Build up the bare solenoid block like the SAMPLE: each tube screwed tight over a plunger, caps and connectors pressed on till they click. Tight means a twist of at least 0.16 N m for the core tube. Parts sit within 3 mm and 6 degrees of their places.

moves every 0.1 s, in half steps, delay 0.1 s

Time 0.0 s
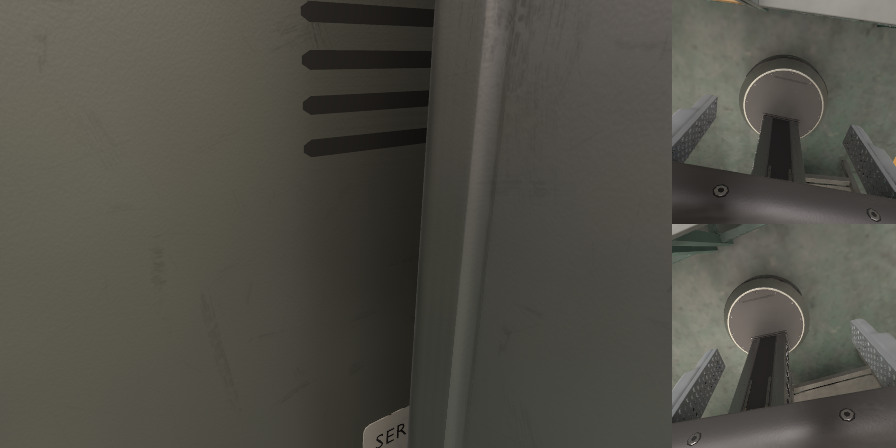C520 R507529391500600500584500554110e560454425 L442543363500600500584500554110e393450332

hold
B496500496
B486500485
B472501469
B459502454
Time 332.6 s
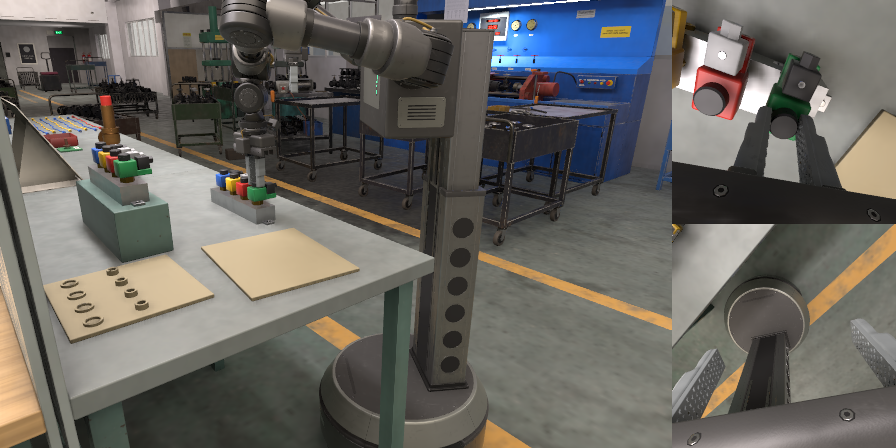C520 R469529624500600500488500599110e462454686 L449582546500600500573500431023e459485493

hold
L501504502500500500500
L501496502
hold
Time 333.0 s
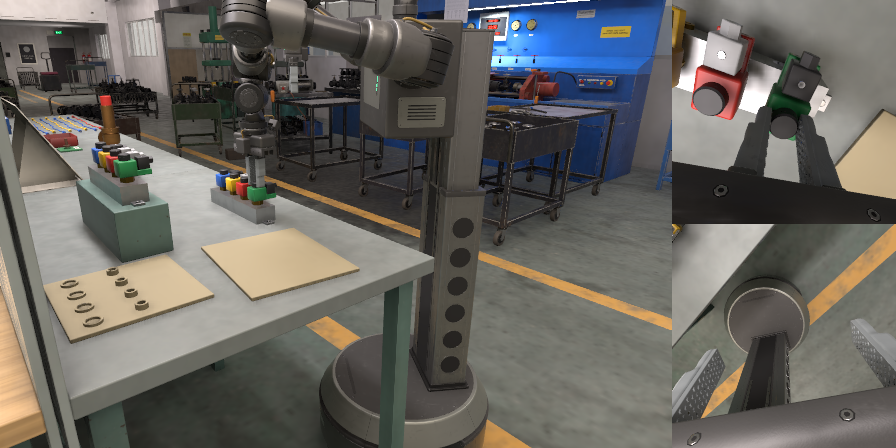C520 R469529624500600500488500599110e462454686 L449582546500600500573500431023e459485493

hold
hold
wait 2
L500500500500500500500
hold
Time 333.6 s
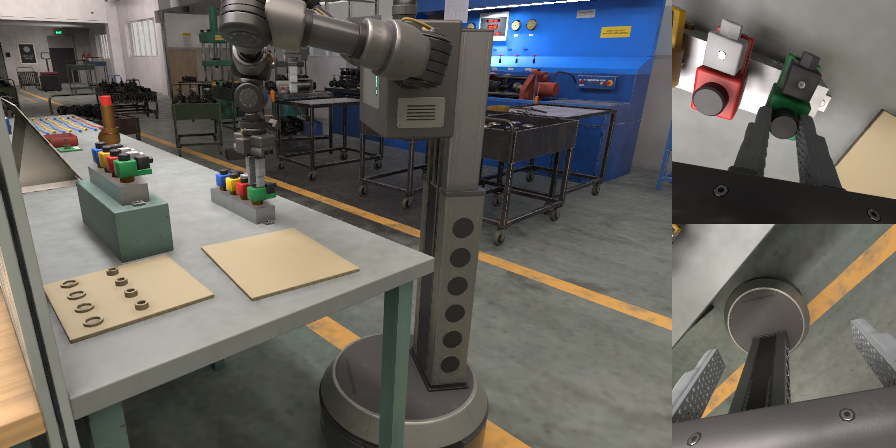C520 R469529624500600500488500599110e462454686 L449582546500600500573500431023e459485493

hold
hold
L500500500500500500511
L500498500
hold
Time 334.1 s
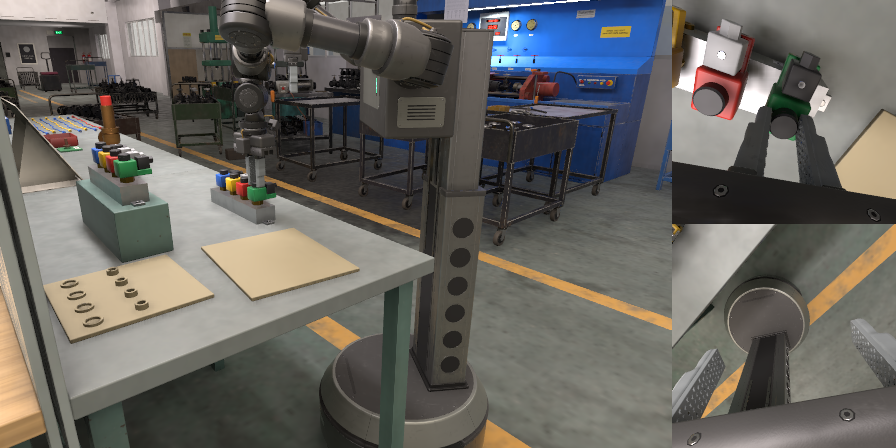C520 R469529624500600500488500599110e462454686 L449582546500600500573500431024e459485493

L501498502
hold
hold
L499494498
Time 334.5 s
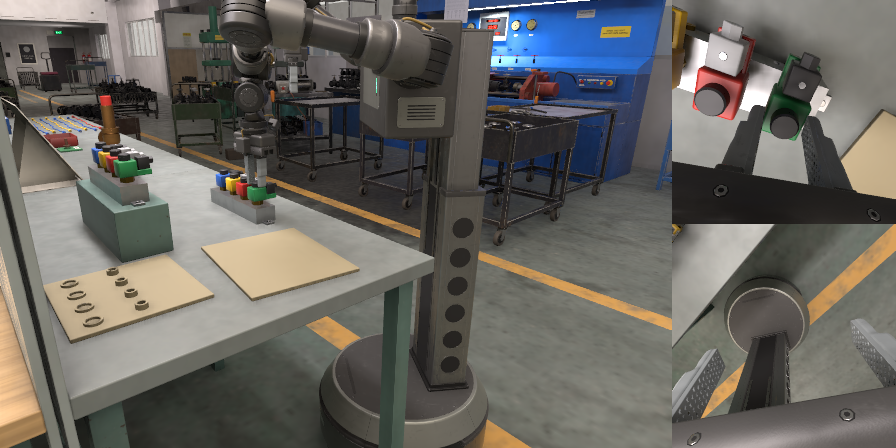C520 R469529624500600500488500599110e462454686 L449581547500600500573500431034e459485493

L499484498
L507466495500502500500
L519446488500506500500
L534430478500508500500
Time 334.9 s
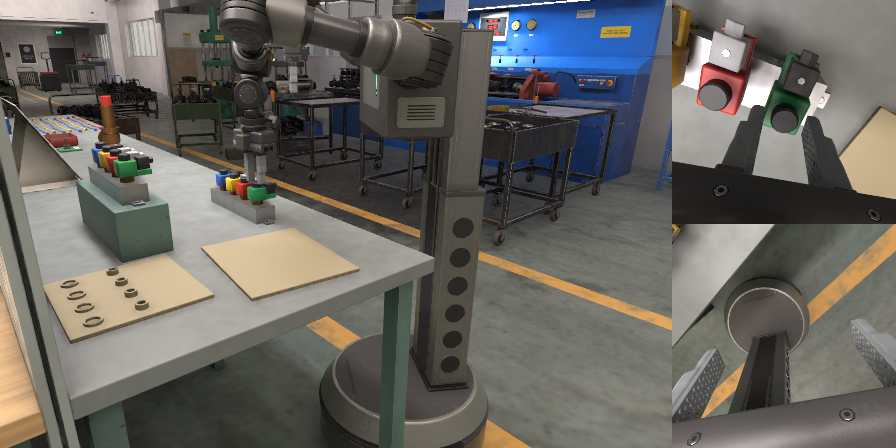C520 R469529624500600500488500599110e462454686 L450578546500600500573500431034e459482492

L550422469500508500500
L559420464500508500500
L556424462499510498500e547436455
L549436467499510498500
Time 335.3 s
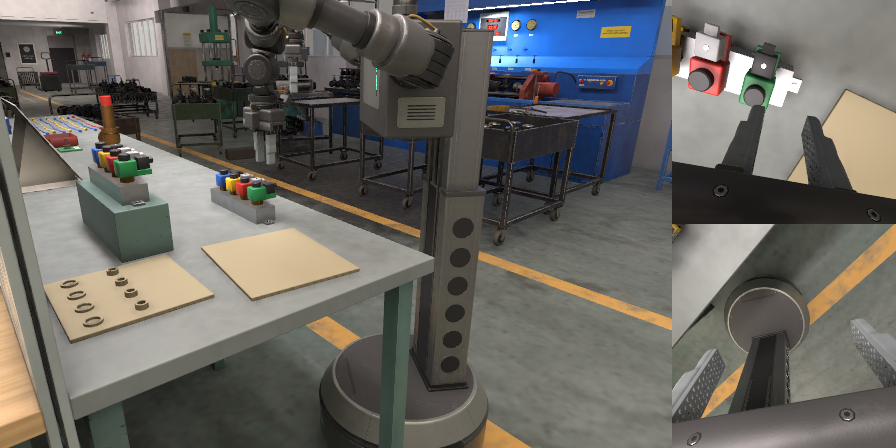C520 R469529624500600500488500599110e462454686 L458564541499600500569501427034e466471485

L534454478499510498500
L521474487499508498500
L509488494
hold
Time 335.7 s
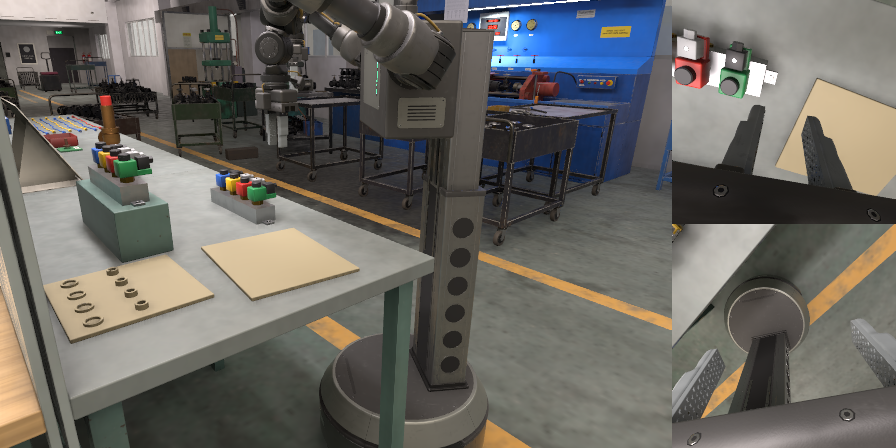C520 R469529624500600500488500599110e462454686 L465554536499600500564500423034e473463479

hold
hold
hold
hold
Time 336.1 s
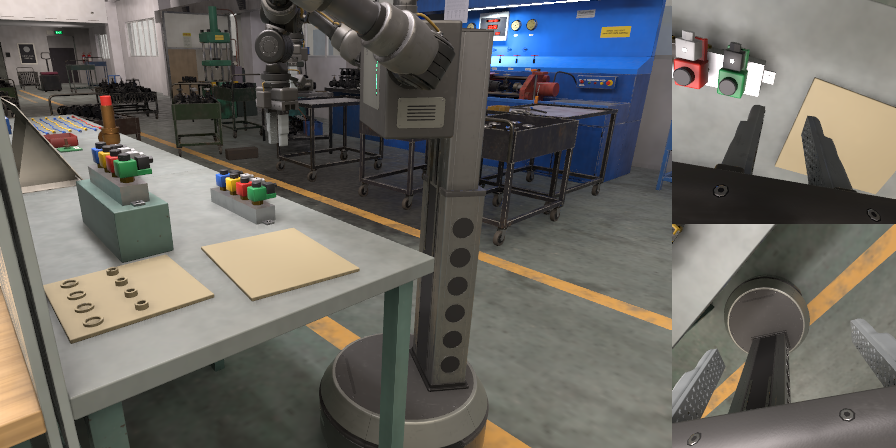C520 R469529624500600500488500599110e462454686 L466553536500600500563500423034e473463479

hold
hold
hold
hold
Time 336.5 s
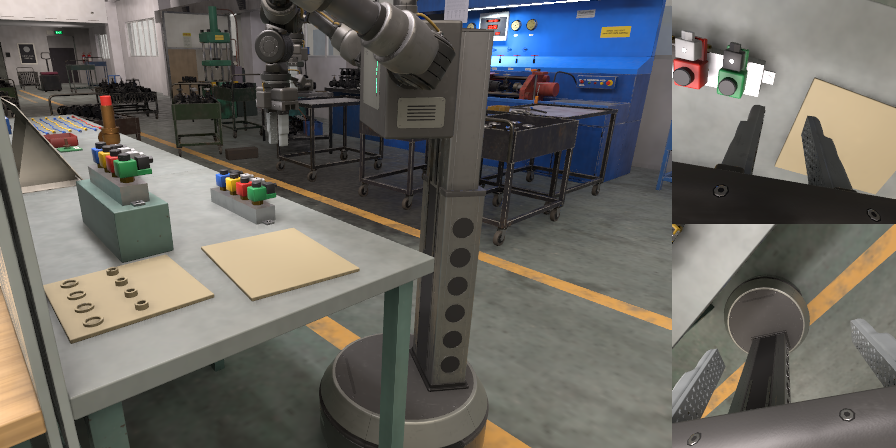C520 R469529624500600500488500599110e462454686 L466553536500600500563500423034e473463479

done
